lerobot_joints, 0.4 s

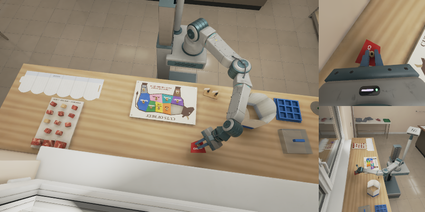R joints 46 85 -90 60 -120 -65 44, 125 -722 947, -51 -35 -79, -57 82 1, 15. Torso joints 518. Base. Camera -85 -833 1827, -4 34 -94, 99 13 0
{"j1.pos": 46.0, "j2.pos": 84.8, "j3.pos": -90.4, "j4.pos": 59.5, "j5.pos": -120.2, "j6.pos": -64.6, "j7.pos": 44.5, "grip.pos": 13, "t1.pos": 517.7, "forward.pos": 0.0, "left.pos": 0.0, "turn_left.pos": 0.0}

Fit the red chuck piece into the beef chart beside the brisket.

{"j1.pos": 36.2, "j2.pos": 80.0, "j3.pos": -86.2, "j4.pos": 75.4, "j5.pos": -112.8, "j6.pos": -53.0, "j7.pos": 19.0, "grip.pos": 0, "t1.pos": 516.7, "forward.pos": -0.1, "left.pos": 0.0, "turn_left.pos": 0.0}
